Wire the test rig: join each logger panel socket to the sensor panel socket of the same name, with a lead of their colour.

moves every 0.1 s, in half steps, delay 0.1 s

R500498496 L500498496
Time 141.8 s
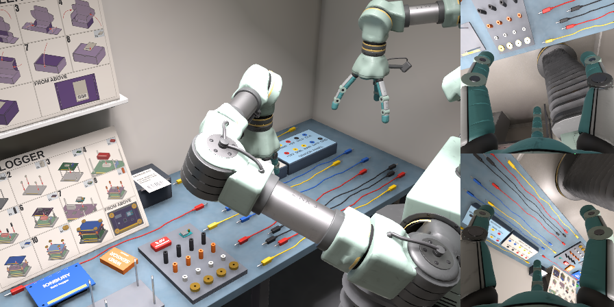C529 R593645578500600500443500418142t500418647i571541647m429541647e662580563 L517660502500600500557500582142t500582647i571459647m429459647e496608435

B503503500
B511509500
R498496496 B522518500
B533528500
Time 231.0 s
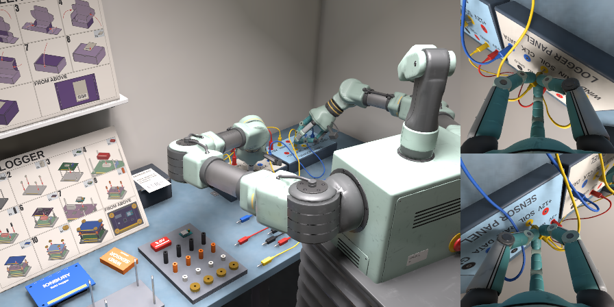C529 R559708647434575504426434513003t500496644i512505646m490504647e642657589 L517709612501576565498565424005t500507644i511495645m489496645e477653516

hold
hold
hold
Rt500508495i480491488m520490487
R499508497t500510494i478490486m522489485
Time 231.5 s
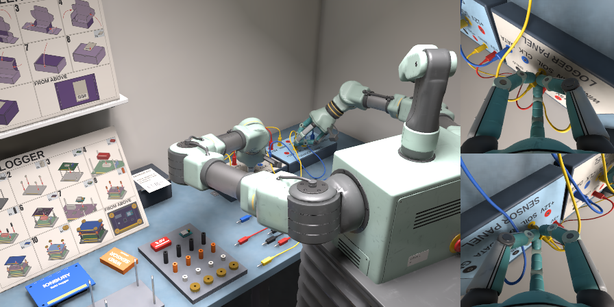C529 R559710647434575505426434513003t500496643i512505646m490504647e642658589 L517710612501576565498565424004t500507644i511495645m489495645e477654516

R499510497m523489485
R498514496
R498516496
R498518496
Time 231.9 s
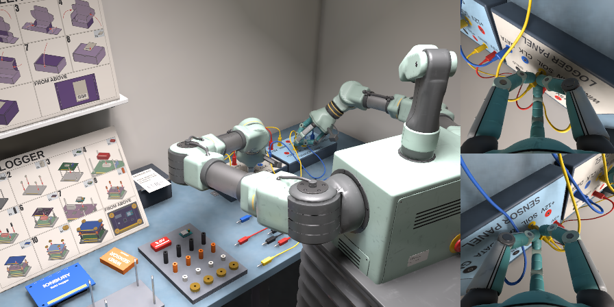C529 R559710647434575505426434513002t500497643i512505646m490505647e641658589 L517710612501576565498565424004t500507644i511495645m489495645e477654516

hold
hold
hold
R498506496t500511493i474487482m526486481 L501500498t500498499i475507484m524507484
R499498494t500515490i469485476m530483475 L501496498t500495497i478509485m522509485
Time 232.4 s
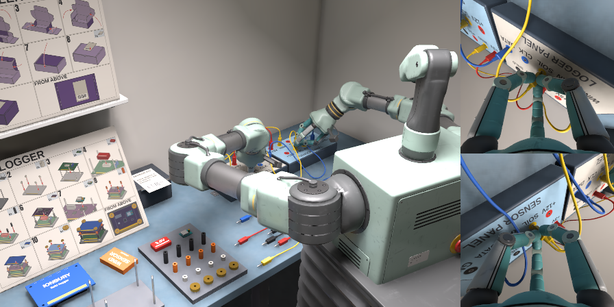C529 R559710647434575505426434513001t500498642i512505646m490505647e641659589 L517710612501576565498565424004t500507644i511495645m489495645e477655516

Rt500508495i476489484m523487483 Lt500498499i492503496m508503496
R499498494t500495501i491498495m508497494 Lt500501500i501499500m499499500
Rt500485504i502504500m496504500 Lt500503500i502498500m498498500
Rt500483504i504506500m494505500 Lt500504500i503497500m497498500
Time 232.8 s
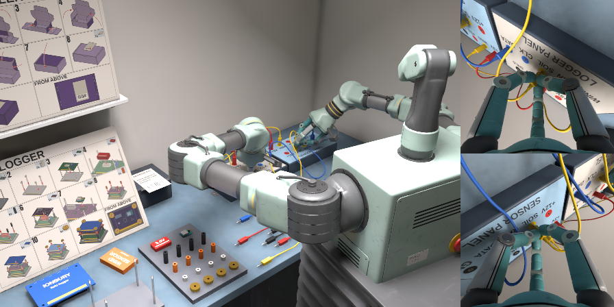C529 R559710647434575504426434513003t500496642i512504646m489504646e642658589 L517710612501576565498565424006t500507644i513495645m488495645e477654516

Rt500484505i504507501m494506501 Lm498498500
Rt500494502m495505501 L500496496
Ri501501501m499502501 Lt500503501
R500492496m501500500 L500494496t500505502i499499501m500499501
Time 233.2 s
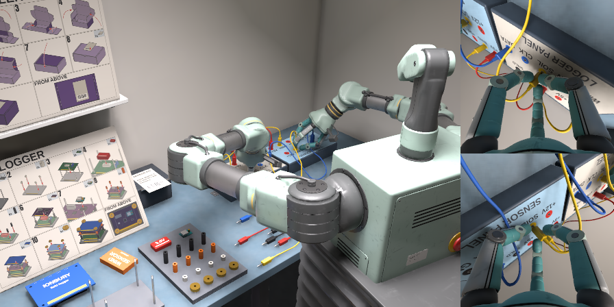C529 R559710647434575504426434513023t500480647i516510647m483510647e642658589 L517710612501576565498565424013t500511644i515493645m486493645e477654516

R500480496t500501500 L499484497t500506502i500499501m499498501
R499468494 L499472497t500505502
R498466496 L499468497i501499501
R496470495t500506500i496497500m504497500 L499474497t500498501i498501501m503501501
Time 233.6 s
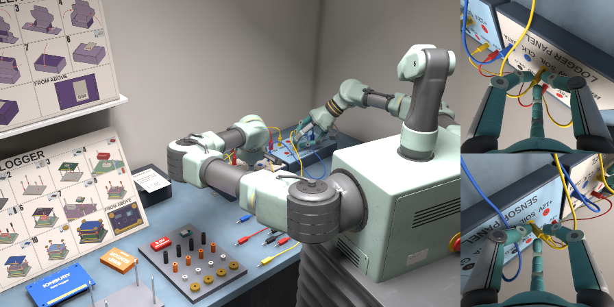C529 R559707647434575504426435513021t500481647i516510647m484510647e643656590 L517707612501576565498565424018t500517646i515492646m485492646e477652516

R496482495i495497500 L498484499t500496501i497501501
Rt500507500i495497500m505497500 Lt500495500i496502500m504502500
Rt500507499i494497499m505497499 L501496498t500495500i495502500m505503500
Rt500506499i495497499m505497499 Lt500494500i495502500m505503500
